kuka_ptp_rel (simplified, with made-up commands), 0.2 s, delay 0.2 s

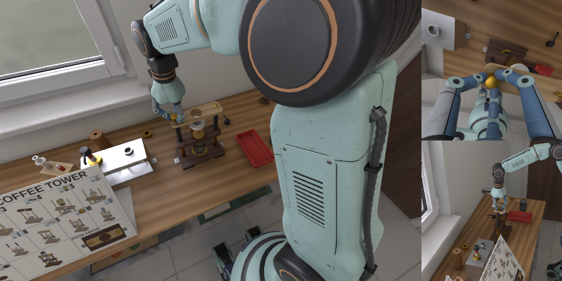R joints -16 15 93 -3 63 122, 466 128 275, 0 0 -100, -26 -97 0, 19, tips 0 -17 146, 17 5 146, -13 13 146. Torso joints 255. Base. Camera 41 181 713, 53 -23 -81, -40 -92 0

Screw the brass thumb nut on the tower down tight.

PTP_REL {A1 -0.04, A2 0.17, A3 0.03, A4 0.06, A5 -0.15, A6 -10.99}
GRIP(3.7)
SET_thumb({thumb_x 1.0, thumb_y -0.4, thumb_z 0.3})
SET_index({index_x -1.1, index_y 2.8, index_z 0.7})
SET_middle({middle_x -0.8, middle_y -3.0, middle_z -0.2})
